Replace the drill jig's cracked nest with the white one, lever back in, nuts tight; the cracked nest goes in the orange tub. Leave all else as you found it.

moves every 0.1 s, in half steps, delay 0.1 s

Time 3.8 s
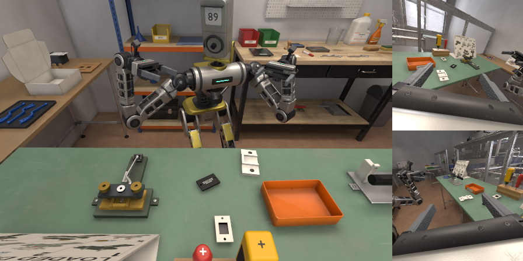C538 R473571429589513456458483411110e420636451 L573576433440507420420499560110e622643476

hold
R500496500 L500496500
R500486500e500486500 L500486500e500486500
R500474500e502474501 L500474500e499474502
R500462500e502462501 L500462500e499462502
R500452500e496452499 L500452500e501452496
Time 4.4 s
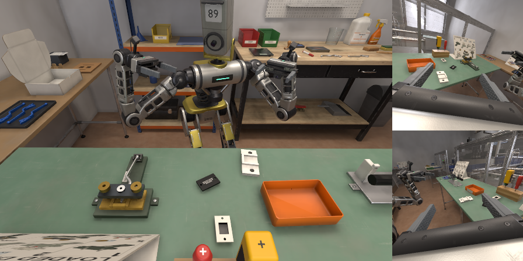C538 R473566429589513456458483411110e420631451 L573571433440507420420499560110e622638476

R500446500e494446500 L500448500e504446493
R500452500e496452499 L500454500e501452496
R500458500e500458500 L500458500e500458500
R500460500e502460501 L500458500e500458500
R500458500e500460500 L500458500e500458500
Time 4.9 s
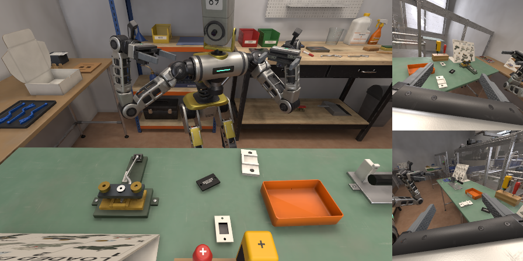C538 R473554429589514456458483411110e419618451 L573559433440507420420499560110e622625475

R500458500e500460500 L500458500e500458500
R500460500e500460500 L500458500e500460500
R500460500e502462501 L500460500e499460502
R500458500e500458500 L500458500e500458500
R500458500e500458500 L500460500e500460500
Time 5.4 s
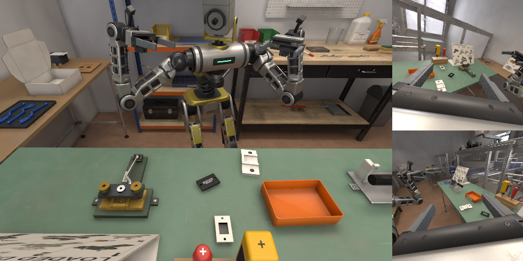C538 R473544429589514456458483411110e419609451 L573549433440507420420499560110e622616475

R500460500e500460500 L500460500e500460500
R500464500e502464501 L500464500e499464504
R500472500e508472500 L499472502e495472509
R500484500e508486500 L500484500e496486507
R500496500
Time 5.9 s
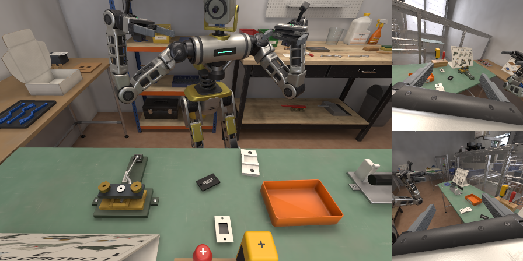C538 R473534429589513456458482411110e420599451 L573539433440507420420499560110e622606477

hold
L500500500
hold
hold
Le519494512
Le547486532
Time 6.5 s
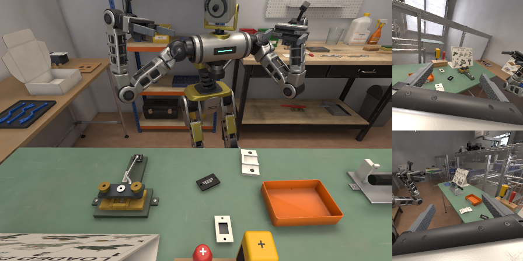C538 R473534429589514456458483411110e420599451 L573539433440507420420499560110e622606477

Le563478548
Le564472552
Le561468553
Le557462554
Le553458555
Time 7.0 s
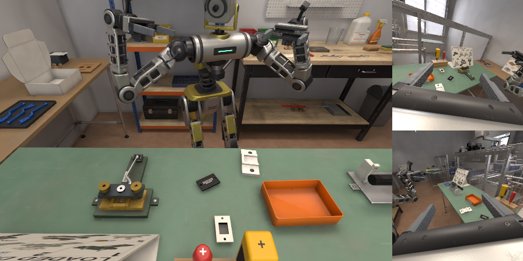C538 R473534429589514456458483411110e420599451 L573539433440507420420499560110e636600488

Le546456555
Le542452554
Le539450553
Le533448551
Le522464538
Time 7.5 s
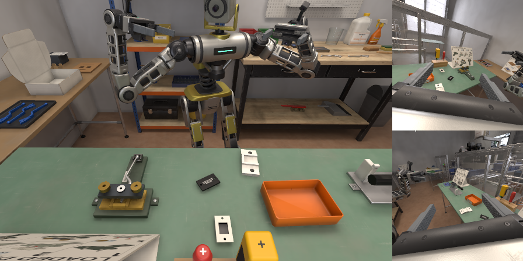C538 R473534429589514456458483411110e420599451 L573539433440507420420499560110e649588502

hold
hold
hold
B500500497
B501500491
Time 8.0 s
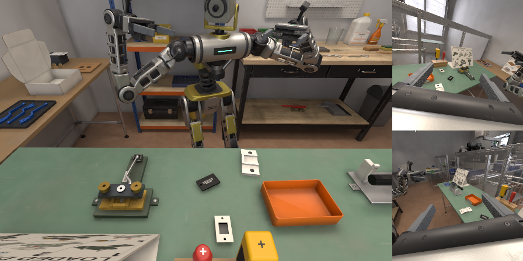C538 R473534429589514456458483411110e420599451 L573539433440507420420499560110e651583507

B501500482
B502500474
L498500499 B502500465
R498500501 L498500499 B503500457
B503500450
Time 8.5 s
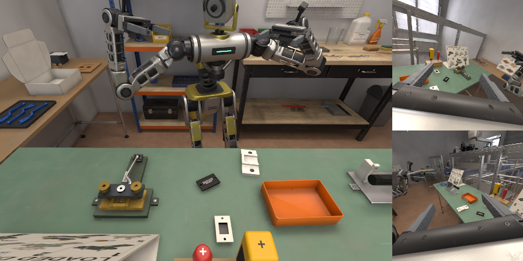C538 R466534433584514448450483415110e416599458 L566539428433507426426499567110e650583497

B504500444
B504500437
L498500499 B504499431
B504499427
B505500423
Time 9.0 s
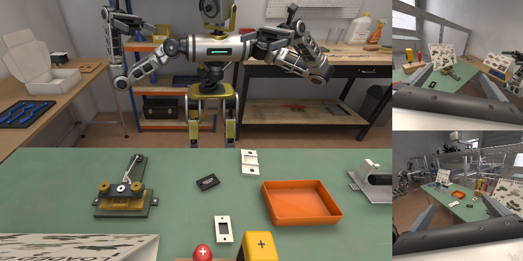C538 R449534447570514430432483429110e406599481 L545539419418507443443499582110e644583468

B505500420
B505500418
B506499416
R499500502 B506499415
B505500416
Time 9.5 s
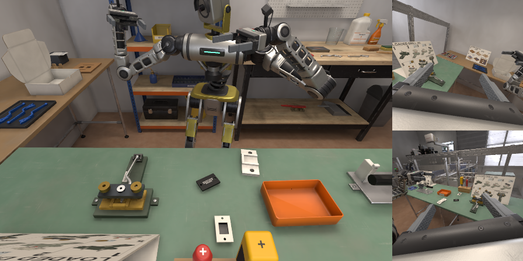C538 R430534472543514411412483455110e402599522 L512539415404507473473499596110e619583425

B505500418
B505500420
B505499423
B505500426
B504500431
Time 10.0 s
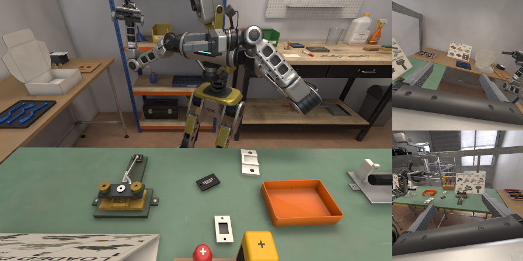C538 R422534499516513402403483482110e410599554 L484539420400507502502499600110e589583399

B504500437
R501500498 B504499443
B503500450
B503500457
B502500465
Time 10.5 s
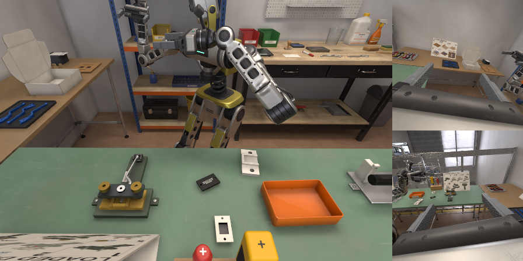C538 R422534518495513401402483502110e420599575 L466539428403507522522499598110e565583386

L502500499 B502500473
B501500482
R501498498 B501500490
L501500498 B503500497
B513500500
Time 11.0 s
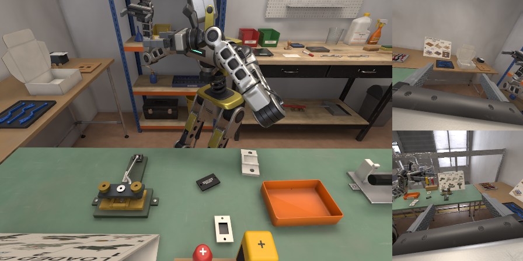C538 R422534523489514401402482508110e424599581 L461539431404507528528499596110e558583384

B527500501
B541500500
B551500500
R499502498 B558500501
B562500501
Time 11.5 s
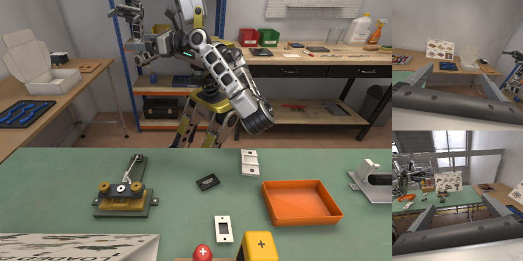C538 R405534509490513401402482508110e407599566 L445539417404507527527499596110e541583370

B562500501
B558500500
B551500500
B540500500
B527500501
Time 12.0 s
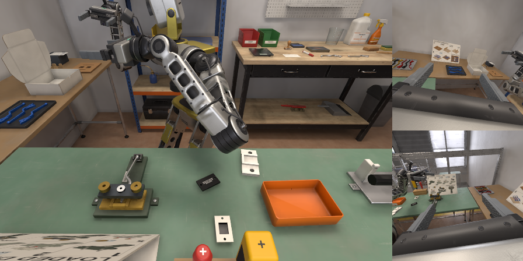C538 R382534489490514401402483508110e385599547 L422539397404507527527498596110e519583351

B513500501
B504500504
B501500513
B502500527
R499500498 B504500540
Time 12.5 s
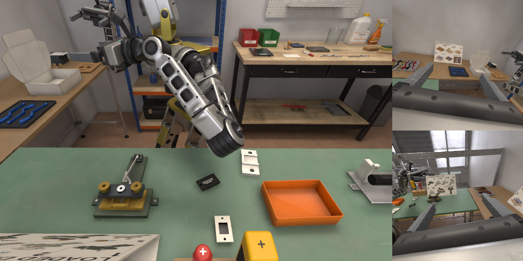C538 R380534485492513401402482505110e381599543 L422539394403507525525499597110e518583349

L501500498 B507500551
R501500498 L502500499 B508500560
B509501568
R501500498 B509501574
B509501577
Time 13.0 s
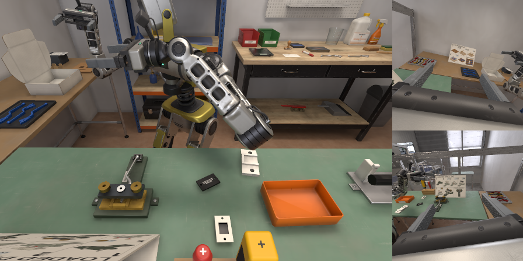C538 R377534457516514402403483481110e363599513 L439539379400507501501499600110e545583359

B509500578
B509500576
B509501573
B508501567
B507501560
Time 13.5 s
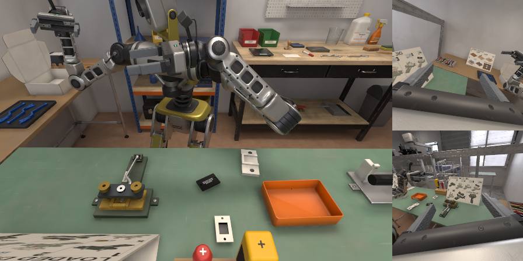C538 R381534425542514410412483456110e353599476 L463539368404507474474499596110e570583378

B505500550
B504500539
R499500502 B503500527
L498500501 B502500514
R499500502
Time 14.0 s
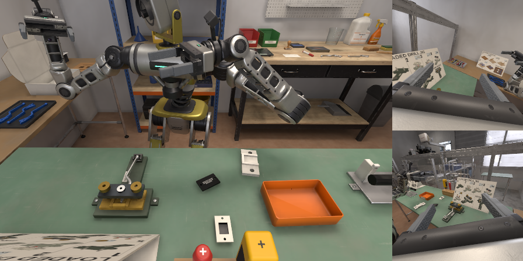C538 R386534412554514417419483445110e352599458 L474539365408507461461499592110e579583389

L498500501
hold
R500500500
hold
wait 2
Re500500487
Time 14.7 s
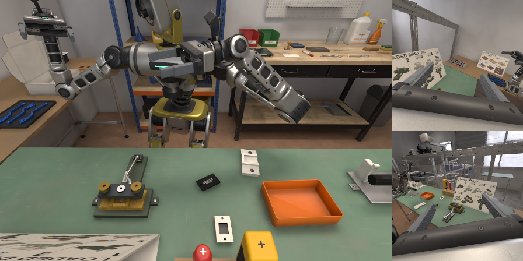C538 R386534412554514417418483445110e352599458 L474539365408507462461499592110e579583389

Re501500475
Re501500469
R500504492503500497460e503500474
R503512474511498491460
R505520454519494487460
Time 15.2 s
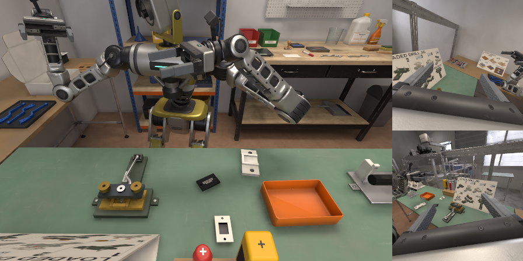C538 R386535411554514417418485444093e352599453 L474539365408507462461499592110e579583388

R507526440526492483469
R510528432529492479500
R515532429531494480500
R519532428532494482500
R525534428532494484500
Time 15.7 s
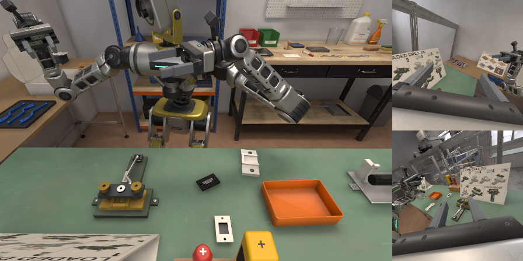C538 R389542394563524426422513439046e352599454 L474539365408507462461499592110e579583389

R532534428532494489500
R540536428534492491500
R546538430535494494500e482446476
R549540433535496496500e492458448
R553540434534496499500e504474424
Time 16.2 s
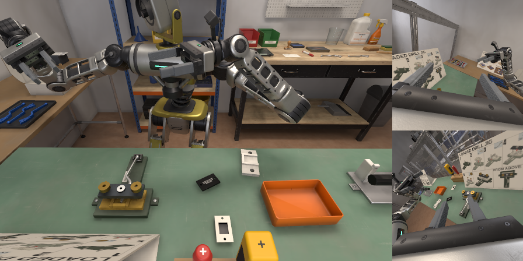C538 R399552375570540440428539442046e347587453 L474539365408507462461499592110e579583389

R556544437535496502500
R561544441536496506500
R564546444535498508500
R565546448534498512500
R562548453533500516500
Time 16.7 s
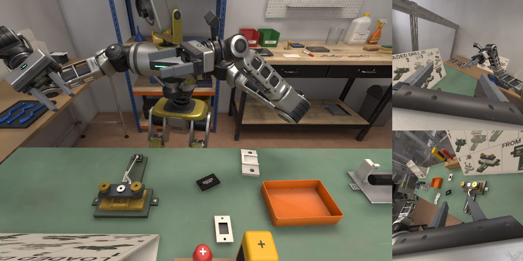C538 R417566358568562461427553457046e354582425 L474539365408507461461499592110e579583389

R559548457532502518500
R556550460530504519500
R550552465529506523500
R545552467526506524500
R541550468524508526500
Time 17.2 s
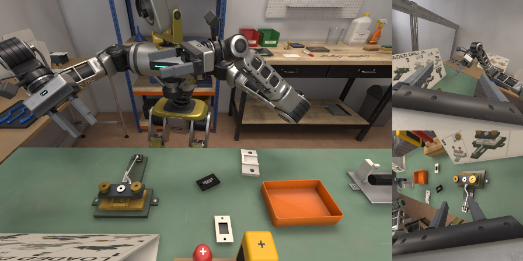C538 R431579348553582480416548474046e367577406 L474539365408507462461499592110e579583389

R534548470521508527500
R525546470521510529500
R519546470519512528500
R512544472516514530500e547474468
R504540472514514531500e543468473
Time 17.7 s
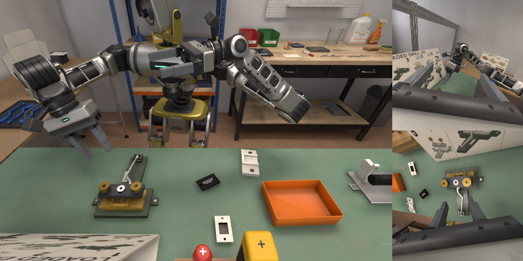C538 R437591340532595492405531488046e378572396 L474539365408507462461499592110e579583389

R498536472511514532500e548466472
R498538472509514532500e547466476
R497540476508514529500e546474478
R496544484506510521500e533494487
R498542491503504511500
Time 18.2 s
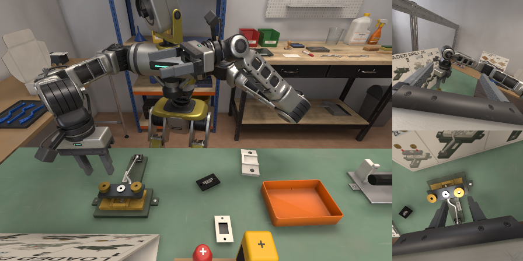C538 R437601334503600499400503503046e391564390 L474539365408507462461499592110e579583389

R499526496
hold
hold
hold
hold
R498518499
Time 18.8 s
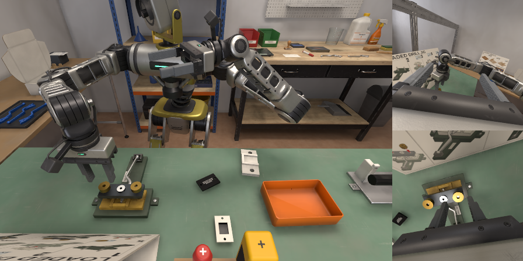C538 R436606333500600500400500504046e393565389 L474539365408507462461499592110e579583389

R496536499
R498542499
R500536500
R500520500
hold
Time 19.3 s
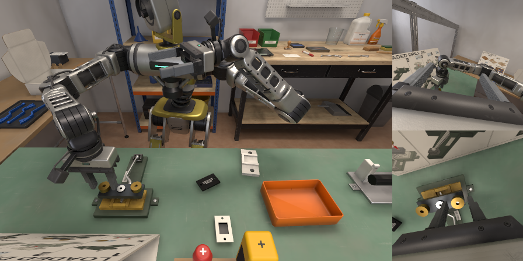C538 R436614333500600500400500504046e392569389 L474539365408507462461499592110e579583389

R500500500
R500500500500500500460
R500500500500500500460
R500500500500500500460
hold
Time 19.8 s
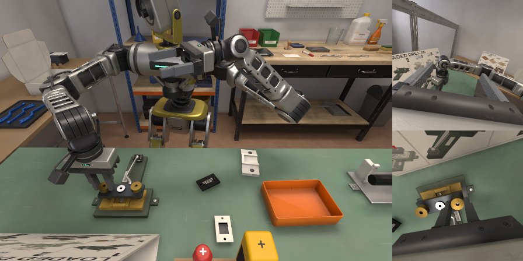C538 R436614333500600500400500504029e392570389 L474539365408507462461499592110e579583389

R500500500500494500500
R500500500500456500500
R500500500500414500500
R500500500500392500500
R500500500500388500500
R500500500500388500500
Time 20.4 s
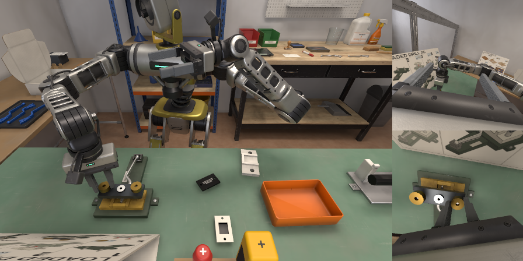C538 R436614333500600500417500445029e392568389 L474539365408507462461499592110e579583389

R502500501500388500500
R502500501498388499500
R502500501498388499500
R502500501500388500500
R502500501500388500500
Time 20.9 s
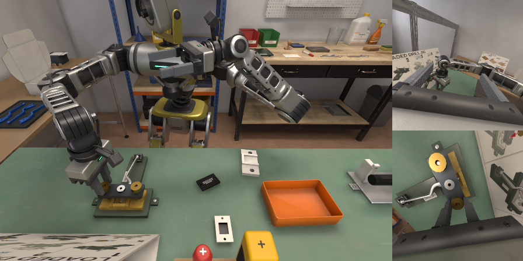C538 R436614333500600500493500400029e392567389 L474539365408507462461499592110e579583389

R502500501500388500500
R502500501498388499500
R502500501498388499500
R502500501500388500500
R501500502500388500500
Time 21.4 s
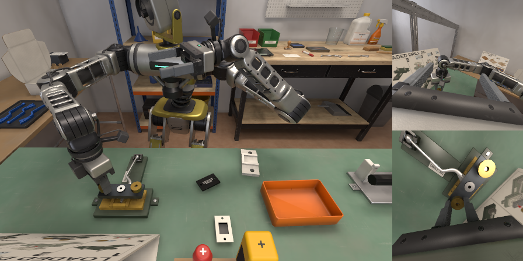C538 R436614332500600500582500442029e392566389 L474539365408507462461499592110e579583389

R501500502500388500500
R501500502500388500500
R501500502500396500510
R499500502500434500509
R499500502500474500500
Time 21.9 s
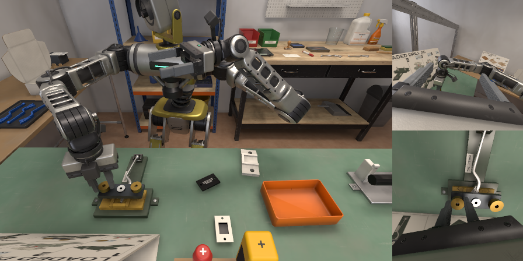C538 R436614333500600500590500544039e392565389 L474539365408507462461499592110e579583389

hold
hold
hold
R500500500500548500500
R500500500500594500500
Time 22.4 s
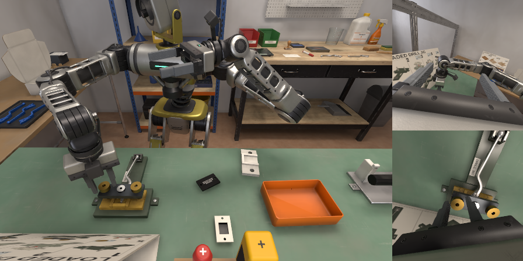C538 R436614333500600500593500537038e392565389 L474539365408507462461499592110e579583389

R500500500500612500500
R500500500500612500500
R500500500500614500500
R500500500501614498500
R500500500501614498500
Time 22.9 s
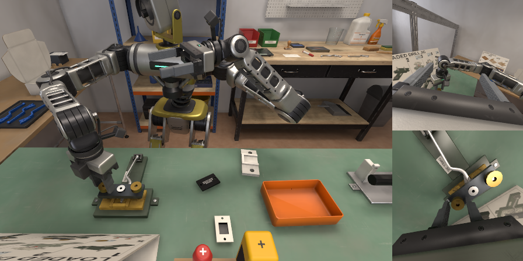C538 R436614333500600500585500447038e392566389 L474539365408507462461499592110e579583389

R500500500500614500500
R500500500500614500500e502512499
R501500498500614500500
R500502500500614500500
R500500500500614500500
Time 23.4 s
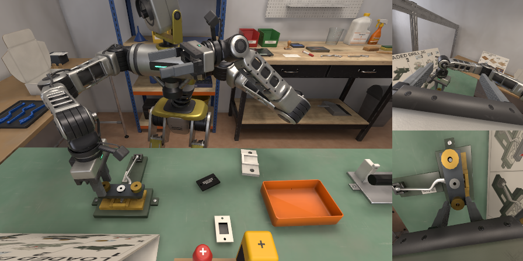C538 R436614333500600500497500400038e392568389 L474539365408507462461499592110e579583388

R500500500500614500500
R500500500500614500500
R500500500500614500500
R500500500500614500500
R500500500500614500500
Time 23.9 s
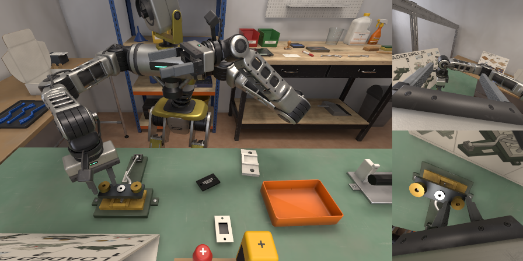C538 R436614333500600500408500461038e392569389 L474539365408507462461499592110e579583388

R500500500500614500500
R500500500500612500500
R500500500500612500500
R500500500500614500500
R500500500500614500500
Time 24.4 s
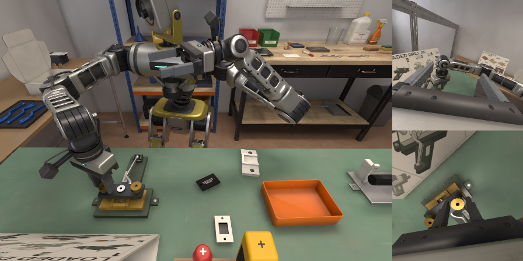C538 R436614333500600500414500551038e393569389 L474539365408507462461499592110e579583388

R500500500500614500500
R500500500500614500500
R500500500500614500500
R500500500501614498500
R500500500500614500500
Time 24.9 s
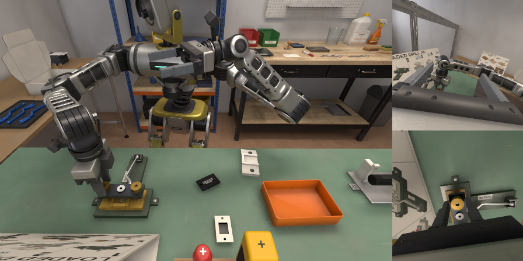C538 R436614333500600500512500599038e393571389 L474539365408507462461499592110e579583388

R498502499500606500500
R500500500500568500500
hold
R500500500500504500500
R500500500500500500462
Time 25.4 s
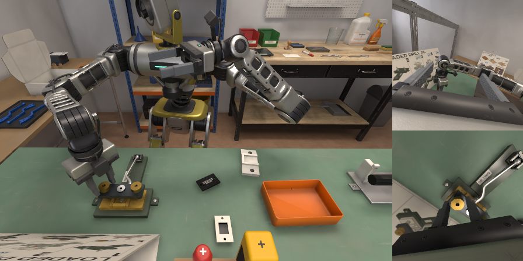C538 R436614333500600500559500581038e393572389 L474539365408507462461499592110e579583388

hold
hold
hold
R500500500500492500500
R500500500500454500500
R500500500500412500500
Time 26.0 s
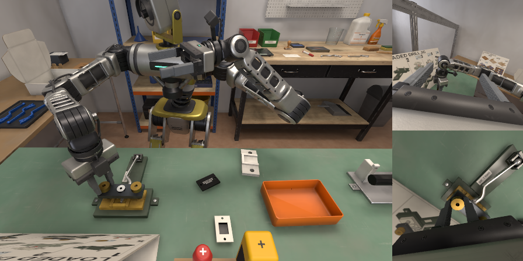C538 R436614333500600500557500582029e393572389 L474539365408507462461499592110e579583388

R500500500500390500500
R500500500500386500500
R500500500500386500500
R500500500500386500500
R500500500500386500500
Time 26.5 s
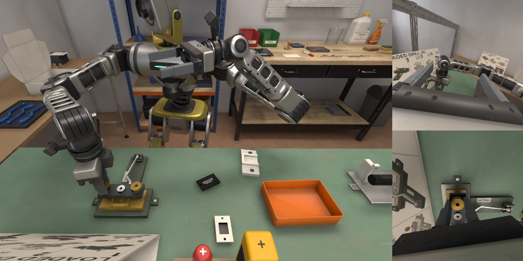C538 R436614333500600500459500591029e393570389 L474539365408507462461499592110e579583388

R500500500500386500500
R500500500500386500500
R500500500500386500500
R500500500500386500500
R500500500500386500500
